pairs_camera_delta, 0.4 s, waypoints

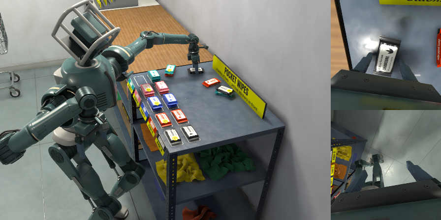R -262 129 1215, -1 81 59, -50 50 -71, 110. L 197 -268 2163, 14 79 59, 12 58 -80, 73. Base. Camera 1065, 1 -81 -58

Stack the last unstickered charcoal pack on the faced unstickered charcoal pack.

R: position x=+0 y=+0 z=+0 rotation rx=-0.1 ry=+0.0 rz=-0.1 | L: position x=+0 y=+5 z=+4 rotation rx=+0.0 ry=+0.0 rz=-0.1 | base forward=+0 left=+0 turn_left=+0.0
